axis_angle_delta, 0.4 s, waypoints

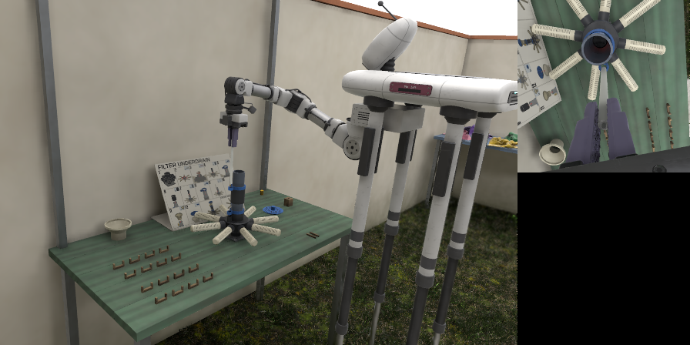R 583 382 411, 0 0 -100, -100 1 0, 9. Base. Camera -531 1436 744, 65 -71 -28, -72 -69 6

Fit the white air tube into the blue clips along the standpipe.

position: 0.0 0.0 -10.7; gripper: 0.6
base: 0.0 0.0 0.0
